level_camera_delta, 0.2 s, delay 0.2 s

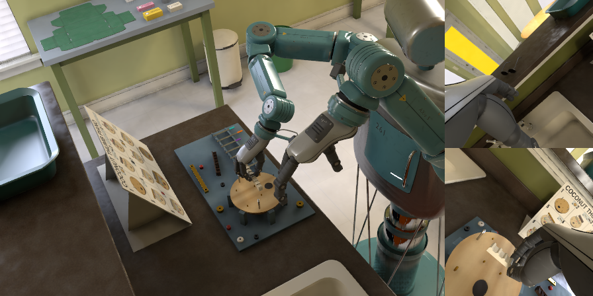R -41 1012 950, 0 100 0, -92 0 -39, 7, tips 15 35 124, 21 57 125, 4 57 125. L 73 612 551, 0 100 0, 89 0 45, 96, tips 15 12 123, 21 -106 124, 4 -106 125. Base. Camera 1137, -9 68 73, 99 13 0

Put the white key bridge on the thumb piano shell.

R513520483499492500493t501512496i499492497m500495498 L500500500 B500500500
